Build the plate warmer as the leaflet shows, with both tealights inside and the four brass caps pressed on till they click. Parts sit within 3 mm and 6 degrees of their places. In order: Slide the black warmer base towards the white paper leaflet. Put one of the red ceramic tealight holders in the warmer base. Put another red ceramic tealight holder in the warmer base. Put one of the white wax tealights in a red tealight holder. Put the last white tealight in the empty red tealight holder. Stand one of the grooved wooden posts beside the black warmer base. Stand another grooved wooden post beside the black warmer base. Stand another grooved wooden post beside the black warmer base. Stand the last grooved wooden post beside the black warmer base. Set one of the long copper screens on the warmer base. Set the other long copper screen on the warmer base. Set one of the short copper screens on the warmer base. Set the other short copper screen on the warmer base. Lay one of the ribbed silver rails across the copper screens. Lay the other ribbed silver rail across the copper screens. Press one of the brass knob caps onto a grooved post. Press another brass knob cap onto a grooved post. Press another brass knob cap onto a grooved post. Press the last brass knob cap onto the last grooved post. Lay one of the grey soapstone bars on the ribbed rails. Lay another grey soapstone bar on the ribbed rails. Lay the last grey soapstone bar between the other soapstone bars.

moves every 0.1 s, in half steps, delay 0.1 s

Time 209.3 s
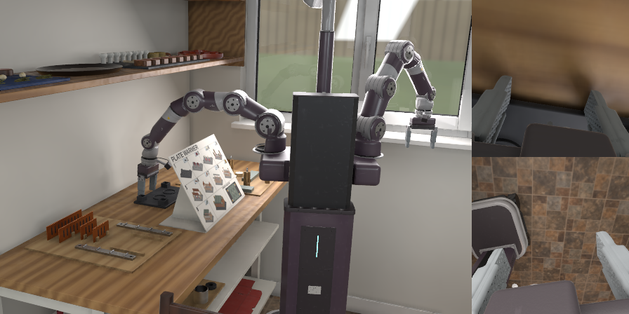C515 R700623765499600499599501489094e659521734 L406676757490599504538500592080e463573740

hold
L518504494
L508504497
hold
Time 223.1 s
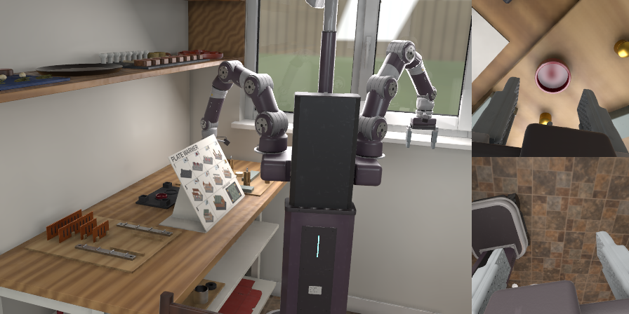C515 R701624765499600500599501489094e659521733 L472663788499600499473501596064e495546763

hold
hold
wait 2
L499500496
hold
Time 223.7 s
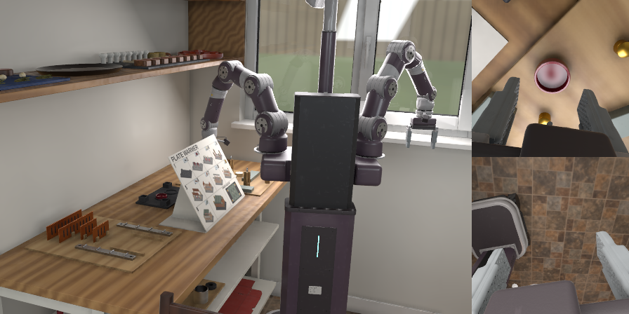C515 R701624765499600500599501489094e659521733 L472663788499600500473500596064e495546763

hold
hold
L500512500
L500528503
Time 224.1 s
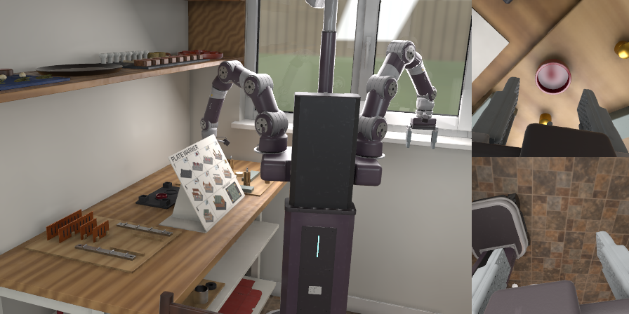C515 R701624765499600500599501489094e659521733 L472664788499600500473500596064e495546763

L500540503
L500544500
L502538499
L500526500502500499500
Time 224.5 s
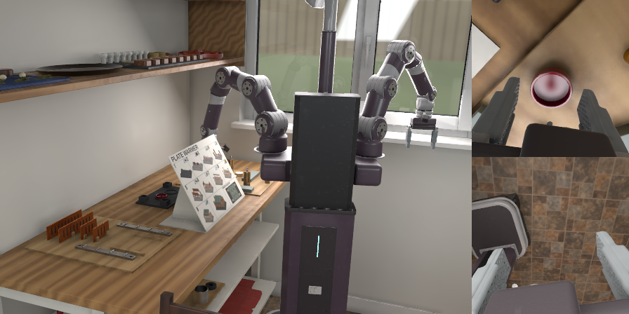C515 R701624765499600500599501489094e659521733 L472671788500600499473501596064e493552766

L500512497
L500504497
hold
hold
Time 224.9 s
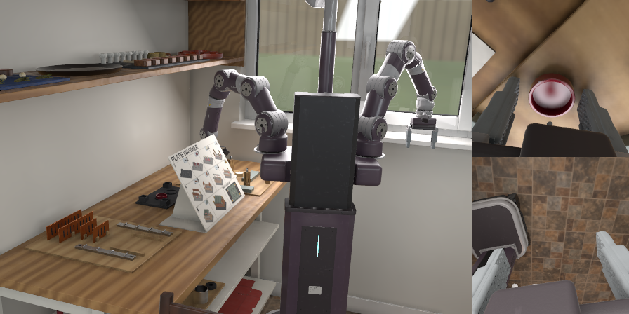C515 R701624765499600500599501489094e659521733 L472675788500600500473500596064e491555767

L499498498500500500474
hold
hold
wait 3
L499484498
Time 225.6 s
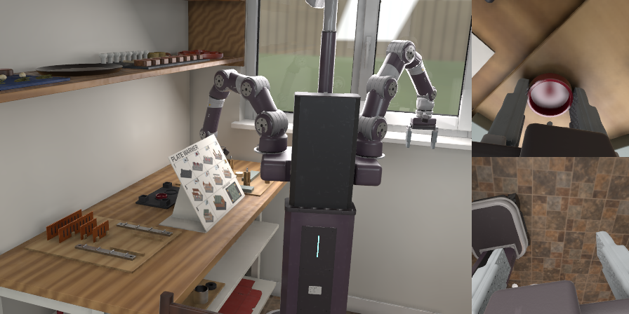C515 R701624765499600500599501489094e659521733 L472675788500600500473500596046e491555767

L493470498
L470460493500502500500
L446462485
L423468473
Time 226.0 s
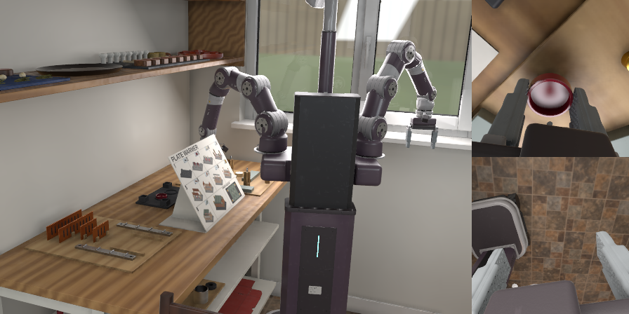C515 R701624765499600499599501489094e659521733 L469670788500600500473500596046e491551765

L407478462498502501500
L402486448
L408492436498502501500
L418494424498502501500
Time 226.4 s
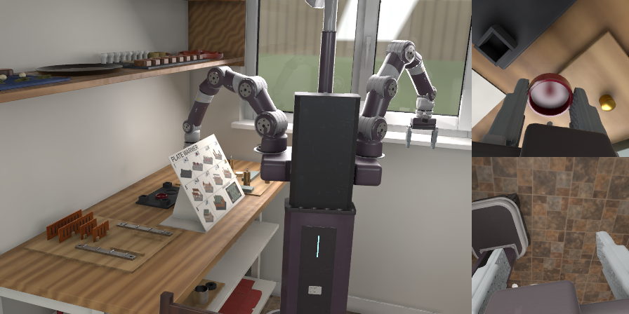C515 R701624765499600500599501489094e659521733 L451665781501600500475500597046e483551757

L430498415
L444508415500502503500
L458518419
L474524442498502501500
